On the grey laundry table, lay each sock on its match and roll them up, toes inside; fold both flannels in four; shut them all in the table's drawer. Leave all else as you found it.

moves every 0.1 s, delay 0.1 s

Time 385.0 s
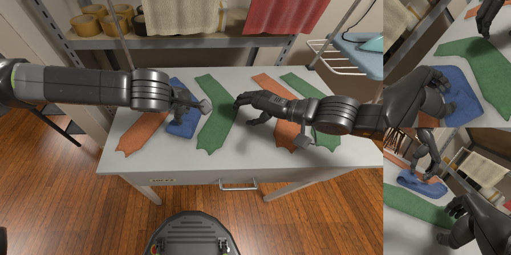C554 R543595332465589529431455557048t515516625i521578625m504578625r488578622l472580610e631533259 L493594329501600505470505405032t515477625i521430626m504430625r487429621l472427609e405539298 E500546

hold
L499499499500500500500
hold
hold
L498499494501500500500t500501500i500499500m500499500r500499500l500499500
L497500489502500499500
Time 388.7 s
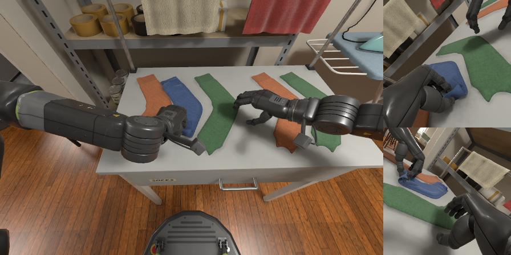C554 R543595332465589529431455557048t515516625i521578625m504578625r488578622l472580610e631533259 L491600321506598521473522406005t515466625i522447626m503445626r487447622l472448610e404545297 E500546

L500499501m501507499r500506500
L499499501t500490497i499505498m501503498
L499499501t502477492i499513495m501505496
Lt503466485i498519492m501508494
Lt504463482i498521490m500510494
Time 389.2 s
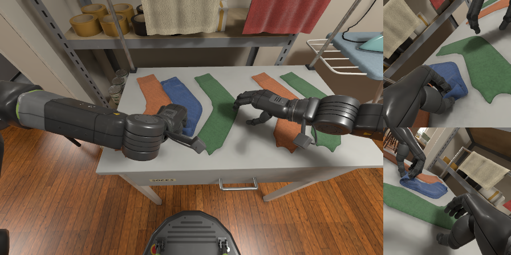C554 R543595332465589529431455557048t515516625i521578625m504578625r488578622l472580610e631533259 L491600322506598521473522406003t515465625i521448626m505448626r487453622l472451610e404545297 E500546

hold
hold
Lm502511495
Lt504464482i497522490
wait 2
L500498500498500500500t504463482m502511494
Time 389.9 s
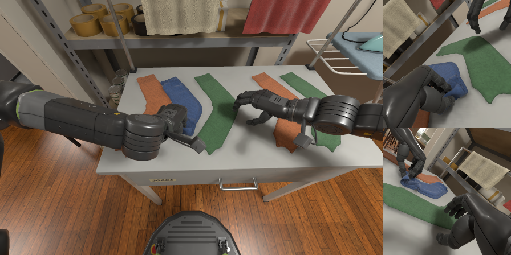C554 R543595332465589529431455557048t515516625i521578625m504578625r488578622l472580610e631533259 L491600322506598521473522406001t516464624i522448626m503448626r487453622l472451610e404545297 E500546

L500497500496500501500
L500495501494500502500i497523489
L500495500493500502500
L500495501492500502500m500512494
L500495501492500502500
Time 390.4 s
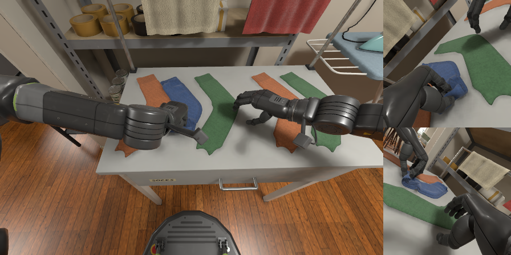C554 R543595332465589529431455557048t515516625i521578625m504578625r488578622l472580610e631533259 L492599322503599513473513405001t516464625i522447626m504448626r487453622l472451610e404543297 E500546

L500494502492500503500e503488501
L500495501491500503500e504488501
L500494502490500503500
L500494502489500502500
L500494503489500503500
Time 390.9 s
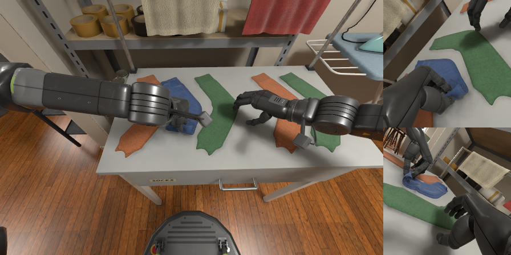C554 R543595332465589529431454557048t515516625i521578625m504578625r488578622l472580610e631533259 L492597323499600498472497404001t516464625i522448626m501449625r487453622l472451610e406539298 E500546

L500495503489500503500
L501495503489500504500
L501495504489500503500
L501495504489500503500
L500496504488500503500
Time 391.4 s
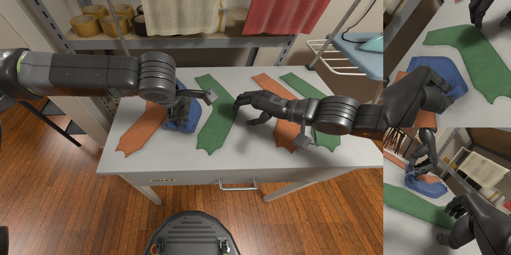C554 R543595332465589529431455557048t515516625i521578625m504578625r488578622l472580610e631533259 L492595324494598479473478406001t516464625i522448626m501450625r487453622l472451610e409536299 E500546

L501496504488500504500
L501497505488500504500
L502497506488500504500
L501497507488500503500
L501497507489500503500
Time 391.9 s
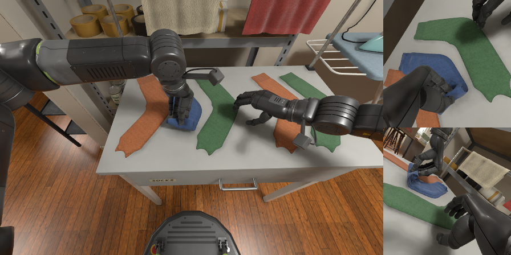C554 R543595332465589529431455557048t515516625i521578625m504578625r488578622l472580610e631533259 L493593326488591460475458413000t516464625i522448626m501450625r487453622l472451610e415536302 E500546

L501498507489500503500
L502498508489500504500
L502499508489500504500
L502499507490500503500e518501505
L501500507490500503500e517501504
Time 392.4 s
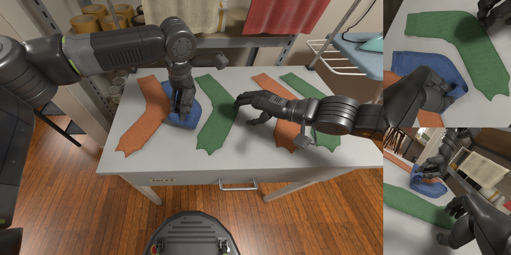C554 R543595332465589529431455557048t515516625i521578625m504578625r488578622l472580610e631533259 L494593329483581444478441422000t516464625i522448626m501450625r487453622l472451610e423538305 E500546

L501501507490500503500
L501503507490500503500
L501505507491500503500
L501505507492500503500
L501506506493500502500
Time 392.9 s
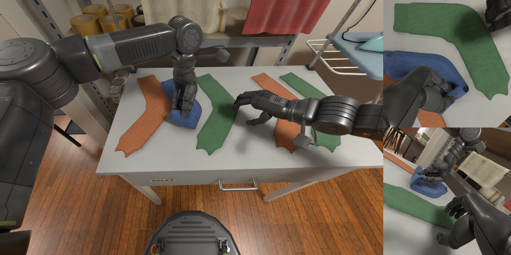C554 R543595332465589529431455557048t515516625i521578625m504578625r488578622l472580610e631533259 L494594332480570431481428433000t516464625i522448626m501450625r487453622l472451610e431539307 E500546

L501506505493500502500
L501509505494500502500
L501510504495500502500
L500508502
hold
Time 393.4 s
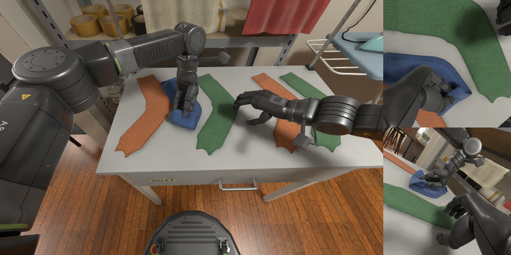C554 R543595332465589529431455557048t515516625i521578625m504578625r488578622l472580610e631533259 L495598335478561424483421441000t516464625i522448626m501450625r487453622l472451610e439543308 E500546

hold
hold
L499498499506500498500
L499498498511500496500
L498497497515500495500
L498497496515500495500e475490496
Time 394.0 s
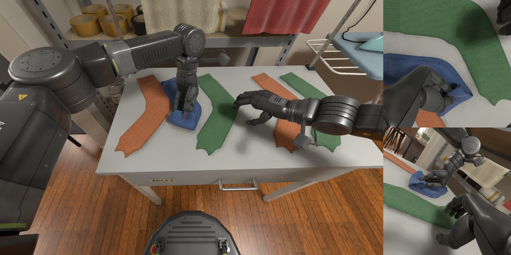C554 R542595332465589529431455557048t515516625i521578625m504578625r488578622l472580610e631533259 L495598335479567428482425436000t516464625i522448626m501450625r487453622l472451610e436543308 E500546

L498498496515500495500
L498498496515500495500
L498499496515500496500
L498498496515500496500
L498499496515500495500
